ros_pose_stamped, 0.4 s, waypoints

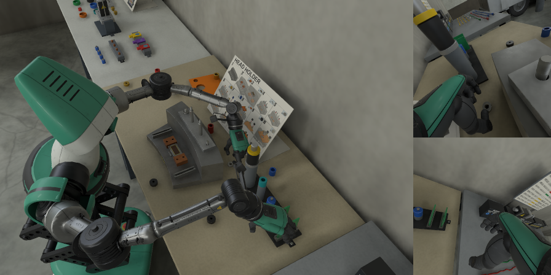R 703 -283 301, 0 1 -100, 100 3 0, 70, tips 15 4 125, 21 89 126, 4 89 125, -13 90 122, -28 92 108. L 619 171 38, -23 -12 -97, -48 88 0, 22, tips 17 -21 107, 17 -73 108, 6 -44 74, -10 -40 66, -22 -39 59. Base. Camera 552 -735 1168, -3 67 -74, 100 3 -1
right_pose: {position: {x: 0.7035, y: -0.2829, z: 0.3009}, orientation: {x: -0.697, y: -0.717, z: -0.003, w: 0.001}}
right_gripper: {position: 0.0701}
right_thumb: {thumb_x: 0.0154, thumb_y: 0.0042, thumb_z: 0.1248}
right_index: {index_x: 0.0207, index_y: 0.0891, index_z: 0.1257}
right_middle: {middle_x: 0.0042, middle_y: 0.0895, middle_z: 0.1254}
right_ring: {ring_x: -0.0128, ring_y: 0.0898, ring_z: 0.1218}
right_little: {little_x: -0.0277, little_y: 0.0917, little_z: 0.1082}
left_pose: {position: {x: 0.6186, y: 0.1710, z: 0.0383}, orientation: {x: 0.246, y: -0.961, z: 0.030, w: 0.125}}
left_gripper: {position: 0.0225}
left_thumb: {thumb_x: 0.0166, thumb_y: -0.0207, thumb_z: 0.1068}
left_index: {index_x: 0.0171, index_y: -0.0729, index_z: 0.1083}
left_middle: {middle_x: 0.0061, middle_y: -0.0435, middle_z: 0.0740}
left_ring: {ring_x: -0.0098, ring_y: -0.0400, ring_z: 0.0661}
left_little: {little_x: -0.0216, little_y: -0.0394, little_z: 0.0594}
base: {forward: 0.0000, left: 0.0000, turn_left: 0.000}

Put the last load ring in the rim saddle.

right_pose: {position: {x: 0.7034, y: -0.2829, z: 0.3009}, orientation: {x: -0.697, y: -0.717, z: -0.003, w: 0.001}}
right_gripper: {position: 0.0704}
right_thumb: {thumb_x: 0.0156, thumb_y: 0.0035, thumb_z: 0.1247}
right_index: {index_x: 0.0207, index_y: 0.0894, index_z: 0.1257}
right_middle: {middle_x: 0.0042, middle_y: 0.0899, middle_z: 0.1252}
right_ring: {ring_x: -0.0127, ring_y: 0.0893, ring_z: 0.1217}
left_pose: {position: {x: 0.6193, y: 0.1700, z: 0.0076}, orientation: {x: 0.245, y: -0.961, z: 0.034, w: 0.126}}
left_gripper: {position: 0.0223}
left_thumb: {thumb_x: 0.0166, thumb_y: -0.0208, thumb_z: 0.1068}
left_middle: {middle_x: 0.0062, middle_y: -0.0436, middle_z: 0.0738}
left_ring: {ring_x: -0.0099, ring_y: -0.0401, ring_z: 0.0655}
left_little: {little_x: -0.0215, little_y: -0.0387, little_z: 0.0595}
base: {forward: 0.0000, left: -0.0003, turn_left: 0.000}
